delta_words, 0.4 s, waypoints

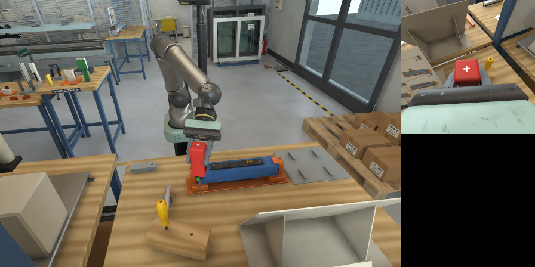R -25 424 510, -19 58 -79, -97 0 23, 42. Base. Camera 716, -2 54 84, 100 4 0

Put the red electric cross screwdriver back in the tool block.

R left 29 down 35 near 107 tipnear 1 cw 2 close 40
